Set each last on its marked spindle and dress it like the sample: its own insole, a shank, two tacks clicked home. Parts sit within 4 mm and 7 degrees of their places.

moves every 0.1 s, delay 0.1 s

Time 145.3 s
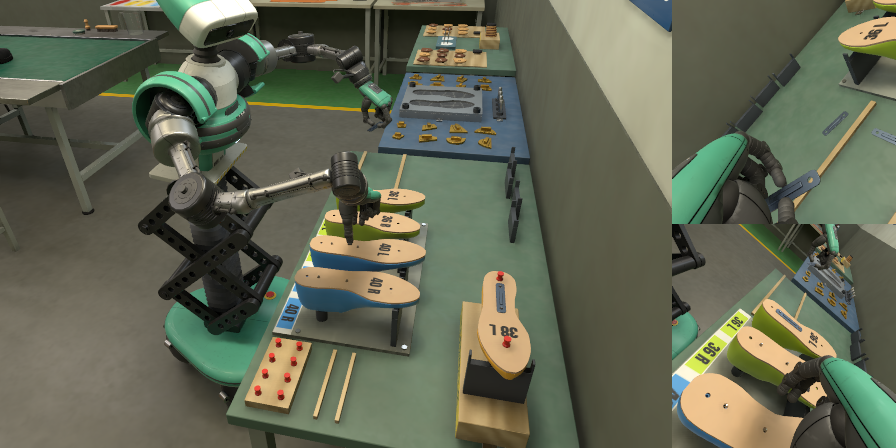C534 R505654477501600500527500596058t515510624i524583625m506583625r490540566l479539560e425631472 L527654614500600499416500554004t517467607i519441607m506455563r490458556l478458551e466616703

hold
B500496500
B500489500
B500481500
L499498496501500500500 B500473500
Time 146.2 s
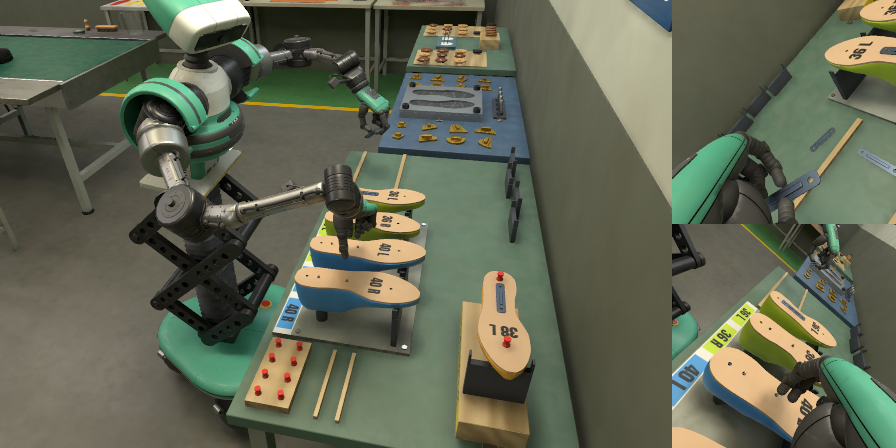C534 R502654462501600500527500596058t515510624i524583625m506583625r490540566l479539560e422631457 L523654599500600500416500554004t517467607i519441607m506455563r490458556l478458551e463616687

B501444500
B501440500
B501437500
B501436500
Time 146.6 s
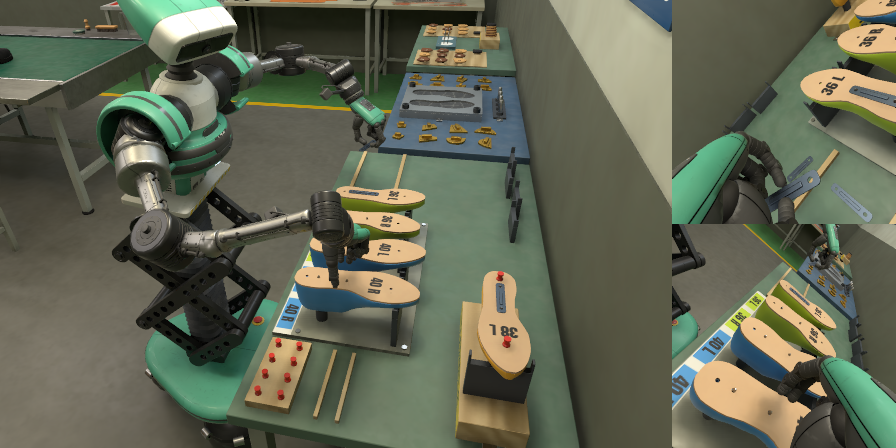C534 R496654439501600500527500596058t515510624i524583625m506583625r490540566l479539560e417631434 L518654577500600500416500554004t517467607i519441607m506455563r490458556l478458551e458616665

B501436500
Lt502490494i501508496r500499500 B501436500
B500437500
B501440500
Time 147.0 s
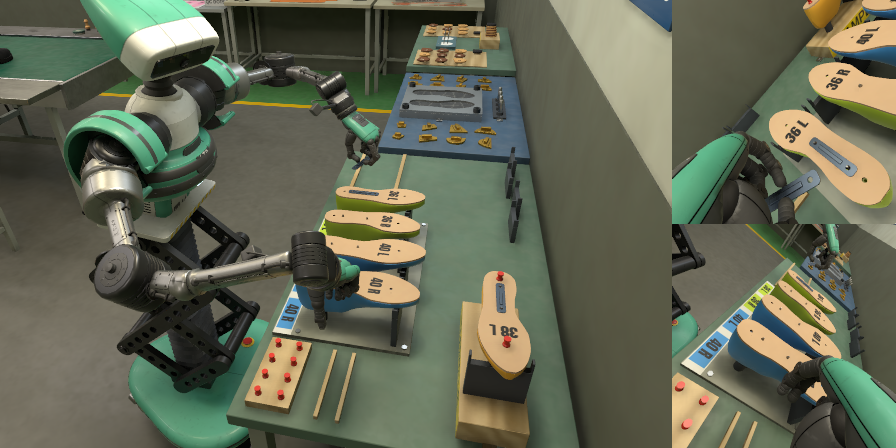C534 R490654409501600500527500596058t515510624i524583625m506583625r490540566l479539560e410631401 L512654547500600500416500554004t518467607i519441608m506455563r490457556l478458551e451616632

B501444500
B501448500
B500453500
B500459500
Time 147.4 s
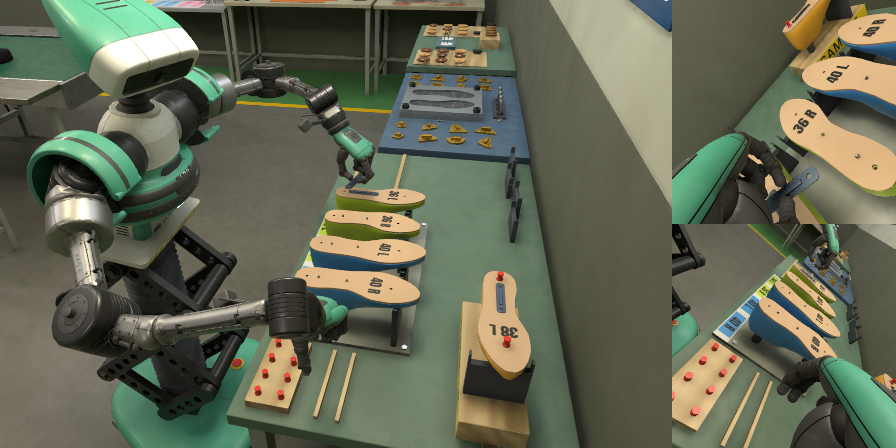C534 R485655387501600500527500596058t515510624i524583625m506583625r490540566l479539560e405631380 L507654524500600500416500554004t519467606i519440608m506455563r490457556l478458551e446616610

B501465500
B501472500
B500480500
B500489500
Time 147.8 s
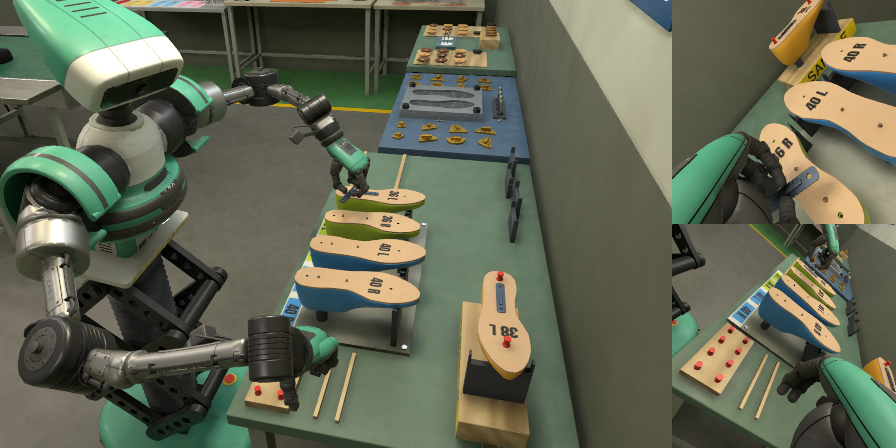C534 R482655374501600500527499596058t515510624i524583625m506583625r490540566l479539560e403631369 L504654511500600500416500554004t519467606i519440608m506455563r490457556l478458551e444616600

hold
hold
Lt500491495
hold
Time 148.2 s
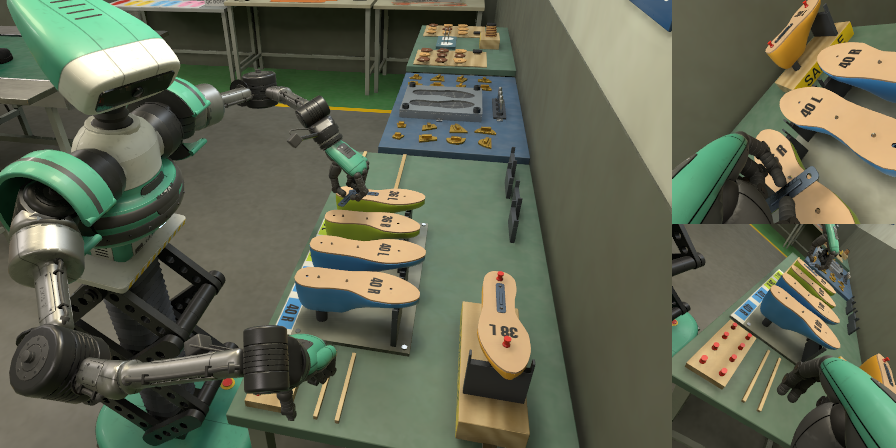C534 R481654372501600500527500596058t515510624i524583625m506583625r490540566l479539560e402631367 L503654509500600500416500554004t519467606i519440608m506455563r490457556l478458551e443616597

hold
hold
hold
hold
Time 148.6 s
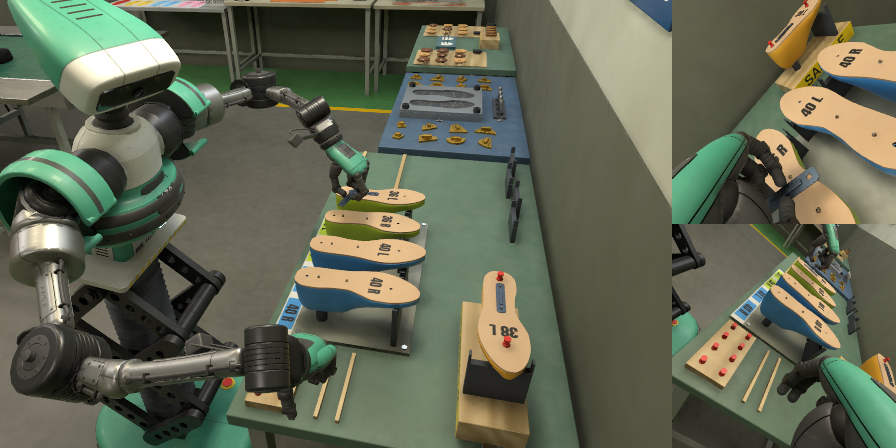C534 R481655372501600500527500596058t515510624i524583625m506583625r490540566l479539560e402631367 L503654509500600500416500554004t518467606i519440608m506455563r490457556l478458551e443616597

L500500497500504500500
L499500493500508500500
L499500489500512500500
L499501486500516500500
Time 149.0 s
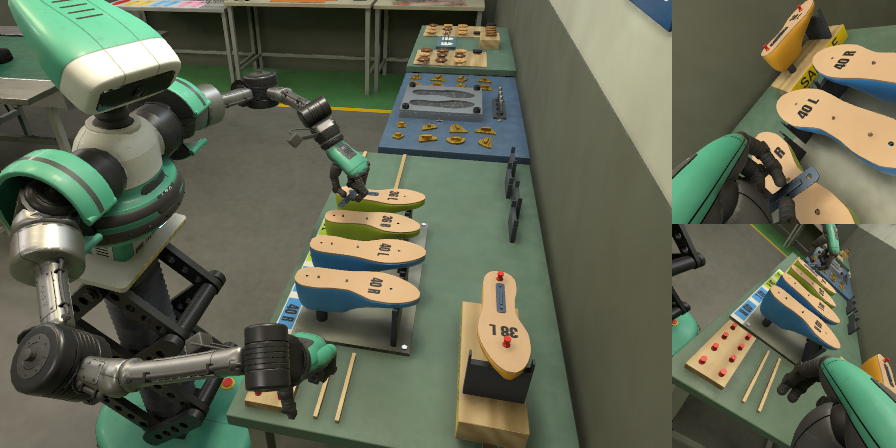C534 R482654372501600500527500596058t515510624i524583625m506583625r490540566l479539560e402631367 L503654508500600500419500558004t518467606i519440608m506455563r490457556l478458551e444616597

L498501484500519500500
L498501483499519500500
L498501483499520500500
L498501483500520500500
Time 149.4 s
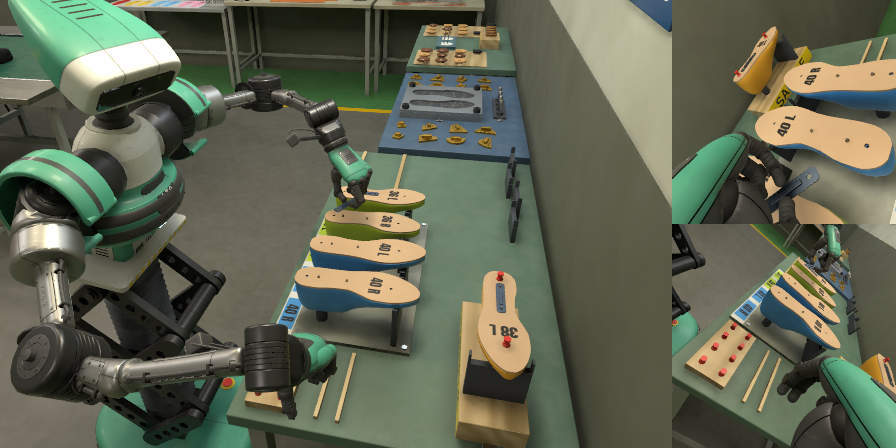C534 R482654372501600500527500596058t515510624i524583625m506583625r490540566l479539560e402631367 L503654500500600500438500579004t518467606i519440608m506455563r490457556l478458551e448618593

L498501483500520500500
L499501483500519500500
L499501484500519500500
L498501483500520500500
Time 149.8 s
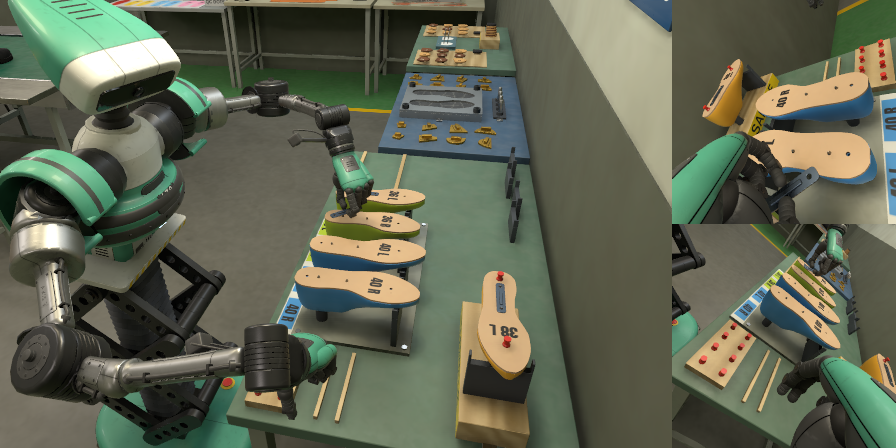C534 R482654372501600500527500596058t515510624i524583625m506583625r490540566l479539560e402631367 L502655494500600500460500592004t518467606i519440608m506455563r490457556l478458551e452620589

L498501483499520500500
L498501483499519500500e513502482
L499501484500519500500e514501480
L499501484500520500500e514502478
